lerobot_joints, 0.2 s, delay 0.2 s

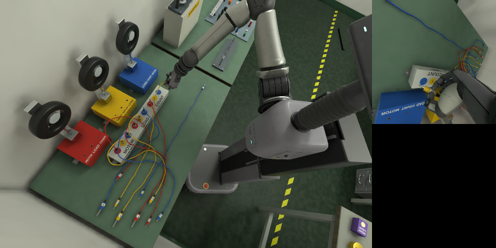R joints 153 50 -9 119 -85 -12 -74, 453 -315 134, 60 -42 -68, -6 82 -57, 0, tips 14 29 90, 16 47 92, 6 38 54, -9 36 48. Torso joints 815. Base. Camera 474 205 891, -15 -36 -92, -99 -2 17
{"j1.pos": 153.0, "j2.pos": 50.1, "j3.pos": -9.1, "j4.pos": 119.1, "j5.pos": -85.1, "j6.pos": -12.5, "j7.pos": -73.9, "grip.pos": 0, "thumb_x.pos": 14.5, "thumb_y.pos": 29.2, "thumb_z.pos": 90.3, "index_x.pos": 15.7, "index_y.pos": 46.8, "index_z.pos": 91.8, "middle_x.pos": 5.6, "middle_y.pos": 37.6, "middle_z.pos": 53.8, "ring_x.pos": -8.8, "ring_y.pos": 35.9, "ring_z.pos": 48.1, "t1.pos": 814.7, "forward.pos": 0.0, "left.pos": 0.0, "turn_left.pos": 0.0}

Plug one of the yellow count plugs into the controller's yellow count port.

{"j1.pos": 157.7, "j2.pos": 62.2, "j3.pos": -13.1, "j4.pos": 119.4, "j5.pos": -104.8, "j6.pos": 1.6, "j7.pos": -58.3, "grip.pos": 0, "thumb_x.pos": 15.8, "thumb_y.pos": 33.0, "thumb_z.pos": 89.1, "index_x.pos": 16.1, "index_y.pos": 43.4, "index_z.pos": 89.7, "middle_x.pos": 5.7, "middle_y.pos": 37.7, "middle_z.pos": 53.7, "ring_x.pos": -8.8, "ring_y.pos": 35.1, "ring_z.pos": 48.8, "t1.pos": 814.6, "forward.pos": 0.0, "left.pos": 0.0, "turn_left.pos": 0.0}
